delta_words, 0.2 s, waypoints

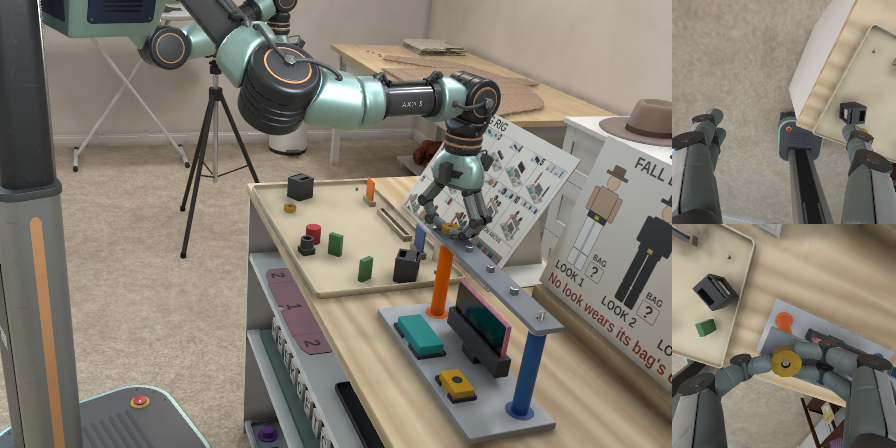R 228 476 1048, 0 100 -1, 71 -1 -71, 18, tips 0 -18 128, 12 17 130, -12 17 130. L -122 426 1743, 0 100 0, 61 0 -80, 126, tips 0 75 145, 12 -74 147, -12 -74 147. Base. Camera 643, 3 41 91, 100 -8 0

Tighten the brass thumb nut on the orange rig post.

R right 0 cw 14 close 15t500516490i500485492m500485491 L right 0 B500500500
